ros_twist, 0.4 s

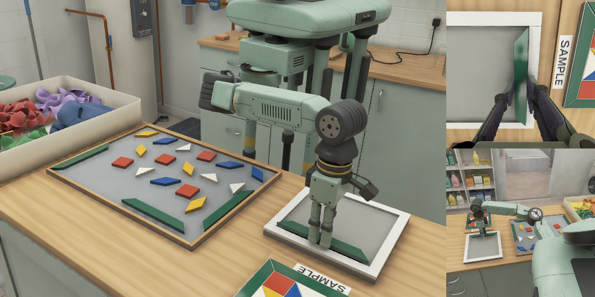R 578 493 47, 0 0 -100, 99 17 0, 23. Base. Camera 1187 822 576, -62 -64 -46, -72 69 1

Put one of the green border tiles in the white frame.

twist: {linear: {x: 0.002, y: 0.000, z: -0.011}, angular: {x: 0.00, y: 0.00, z: 0.00}}
gripper: {position: 0.019}
cmd_vel: {linear: {x: 0.000, y: 0.000}, angular: {z: 0.000}}
